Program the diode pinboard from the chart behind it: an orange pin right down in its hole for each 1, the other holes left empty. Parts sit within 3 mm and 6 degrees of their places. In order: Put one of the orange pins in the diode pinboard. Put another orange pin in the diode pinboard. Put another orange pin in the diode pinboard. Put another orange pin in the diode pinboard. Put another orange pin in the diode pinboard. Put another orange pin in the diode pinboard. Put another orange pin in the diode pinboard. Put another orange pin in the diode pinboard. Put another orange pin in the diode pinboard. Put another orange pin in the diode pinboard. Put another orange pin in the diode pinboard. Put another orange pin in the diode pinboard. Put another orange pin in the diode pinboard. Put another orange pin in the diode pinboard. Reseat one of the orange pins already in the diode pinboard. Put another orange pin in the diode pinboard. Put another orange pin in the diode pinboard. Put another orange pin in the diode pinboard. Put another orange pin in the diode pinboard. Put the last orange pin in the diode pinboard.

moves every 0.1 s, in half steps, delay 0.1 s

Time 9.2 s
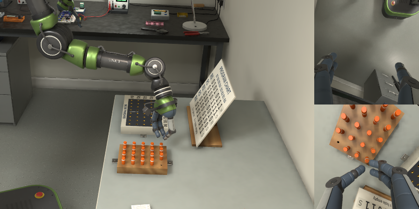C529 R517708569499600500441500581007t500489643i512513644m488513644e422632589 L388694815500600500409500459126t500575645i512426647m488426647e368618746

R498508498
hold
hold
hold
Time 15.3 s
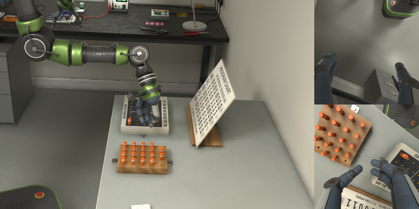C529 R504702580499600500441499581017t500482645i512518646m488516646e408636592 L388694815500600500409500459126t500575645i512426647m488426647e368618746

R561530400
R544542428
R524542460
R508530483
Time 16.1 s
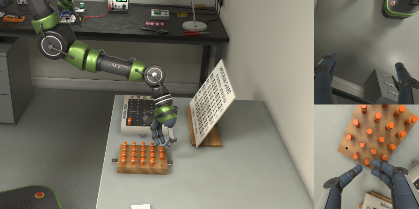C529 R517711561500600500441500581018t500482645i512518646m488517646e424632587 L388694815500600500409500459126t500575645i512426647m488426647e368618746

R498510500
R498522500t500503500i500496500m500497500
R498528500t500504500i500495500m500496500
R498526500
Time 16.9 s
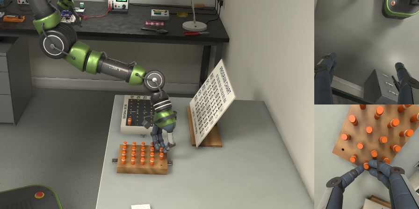C529 R517716561500600500441500581008t500487645i512512647m488512646e425631587 L388694815500600500409500459126t500575645i512426647m488426647e368618746

R500492498t500506498i500495498m500496499
R500480498t500509496i500491496m500494497
R498460498i500490496m500493497
R496444502t500511495i500488495m500493497
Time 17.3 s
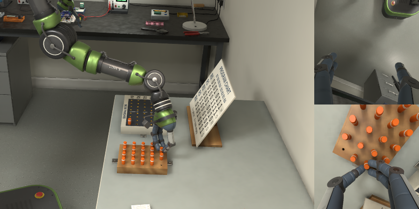C529 R517715561500600500441500581003t500489644i512511646m488508645e425631587 L388694815500600500409500459126t500575645i512426647m488426647e368618746

R488430517t500517491i500482491m500490495
R476426536t500518490i500479490m500490495
R461442566t500518490i500477489m500491495
R446464589m500493497
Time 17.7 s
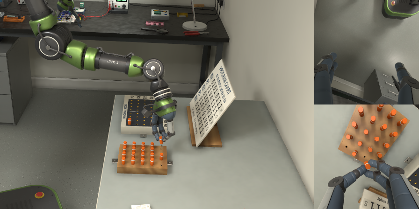C529 R515704564500600500441500581000t500493642i512512647m488500641e420633588 L388694815500600500409500459126t500575645i512426647m488426647e368618746

R438486606t500516492
R436496610i500476488
R436500610
R436500610
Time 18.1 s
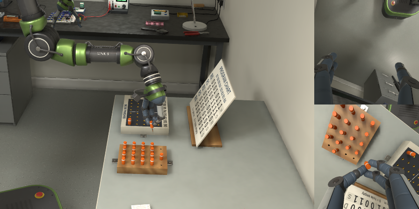C529 R506700580500600499441501581000t500493642i512512647m488500641e409636592 L388694815500600500409500459126t500575645i512426647m488426647e368618746

R434500609
R436502610
R438508604
R446516593
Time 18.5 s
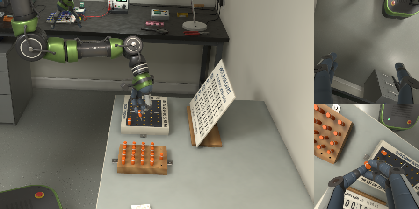C529 R495700599500600499441501581000t500493642i512512647m488500641e400638594 L388694815500600500409500459126t500575645i512426647m488426647e368618746

R459524566
R476528540
R488522517i500475487
hold
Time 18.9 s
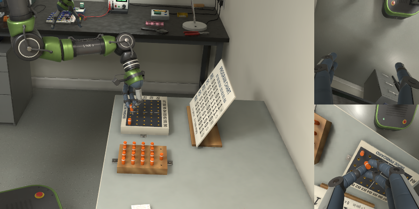C529 R487703613500600499441501581000t500493642i512512647m488500641e397638595 L388694815500600500409500459126t500575645i512426647m488426647e368618746

hold
hold
R492508501t500515493m500493497
R483518504
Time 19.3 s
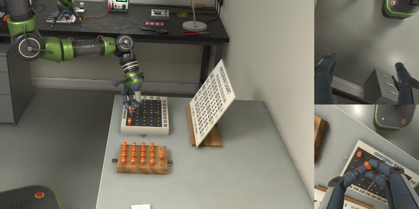C529 R487705614500600500441500581000t500493642i512512647m488500641e397638595 L388694815500600500409500459126t500575645i512426647m488426647e368618746

R483526504
R490526501
R496524500
R500522498t500516492i500474486m500493496
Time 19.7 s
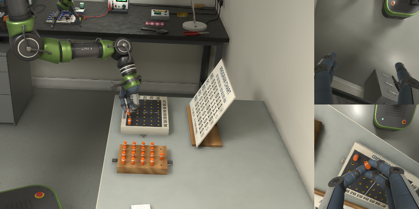C529 R485709615500600500441500581000t500493643i512512647m488499642e396638595 L388694815500600500409500459126t500575645i512426647m488426647e368618746

R505526494
R509528493
R509532491
R507534493
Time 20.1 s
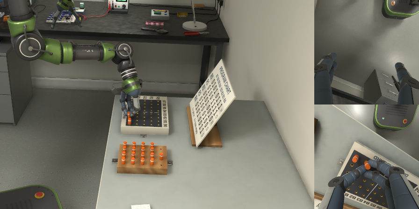C529 R486713614500600500441500581000t500492643i512511646m488499642e398638595 L387694815500600500409500459126t500575645i512426647m488426647e368618746

R503530492
Rt500513494i500480491m500495497
R498510496t500504498i500493498m500498499
R498504496t500499500i500501501m500501500
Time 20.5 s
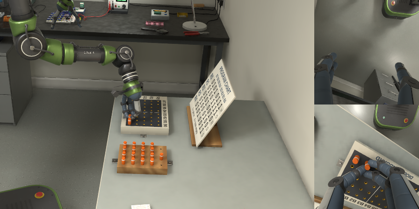C529 R486716614500600500441500581000t500492643i512512646m488499641e399638596 L387694815500600500409500458126t500575645i512426647m488426647e368618746

R500492498t500498500i500502500m500502500
R498486498t500497500i500503500m500504500
R498470498t500496500i500503500m500505500
R501454492t500495501i500504500m500511503
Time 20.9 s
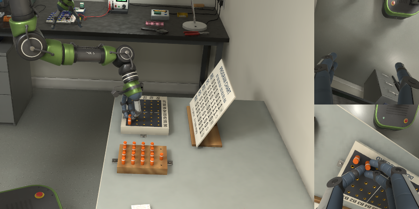C529 R487715614500600500441500581002t500489643i512515646m488501642e399638596 L388694815500600500409500459126t500575645i512426647m488426647e368618746

R514448463t500495502m500512504
R532452431t500495502i500501500m500511504
R547468400m500508502
R557484385m500505501
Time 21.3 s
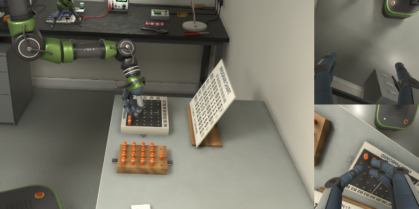C529 R490707607500600500441500581015t500483645i512518646m488513645e398638595 L387694815500600500409500459126t500575645i512426647m488426647e368618746

R560494378m500503501
R560498376t500499500
R558498376
R558500377
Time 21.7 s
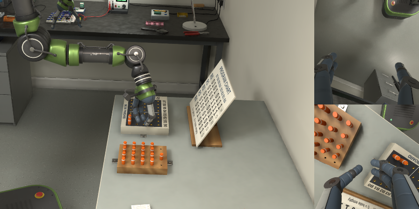C529 R500706587499600501441499581018t500482645i512518646m488517646e403637594 L388694815500600500409500459126t500575645i512426647m488426647e368618746

R558500377
R557500379
R555506383
R550514395
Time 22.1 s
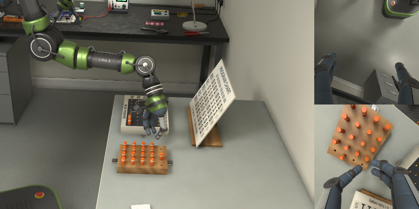C529 R510706566499600500441499581018t500482645i512518646m488517647e414635590 L388694815500600500409500459126t500575645i512426647m488426647e368618746

R537524421
R522526450
R509520477
hold
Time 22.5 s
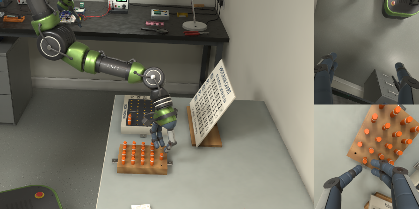C529 R517710553499600500441499581018t500482645i512518646m488517647e424631585 L388694815500600500409500459126t500575645i512426647m488426647e368618746

hold
hold
hold
hold
R498512498
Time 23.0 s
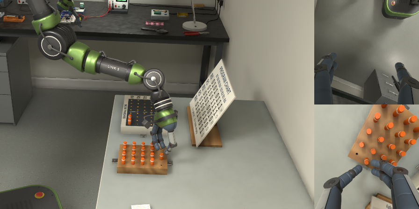C529 R517710553500600500441500581018t500482645i512518646m488517647e425631584 L388694815500600500409500459126t500575645i512426647m488426647e368618746

R498524498t500504500i500496500m500496500
R498530500m500495500
R500526500t500504500i500496500m500495500
R498518500t500504500i500495500m500496500
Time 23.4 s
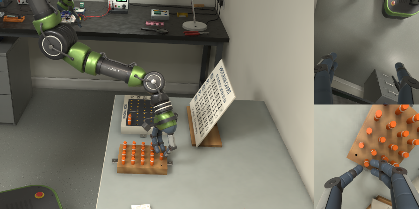C529 R517714553500600500441500581014t500484645i512515646m488515647e426631584 L388694815500600500409500459126t500575645i512426647m488426647e368618746

R498510498t500505499i500496499m500496499
Rt500502500i500497500m500498500
R498498498t500503499i500497499m500497499
R498490500t500506497i500495498m500495498
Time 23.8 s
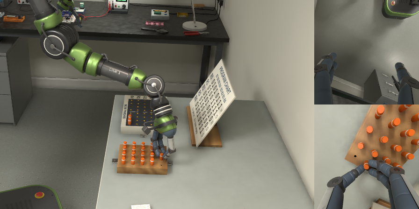C529 R517716553500600500441500581006t500488645i512512646m488511646e427630584 L388694815500600500409500459126t500575645i512426647m488426647e368618746

R498480500t500508496i500493497m500494497
R498462500t500506497m500496498
R496444502t500508497i500491497m500495499
R490432521t500515493i500485493m500491496
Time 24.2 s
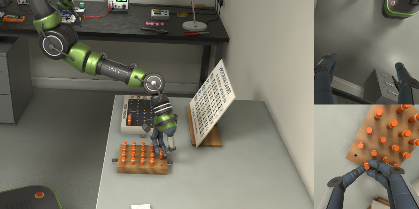C529 R517713553500600500441500581001t500490644i512512646m488506644e426631584 L388694815500600500409500459126t500575645i512426647m488426647e368618746

R481432548t500520489i500480490m500487494
R469450581i500478490
R461470604i500477489
R455488620t500517492
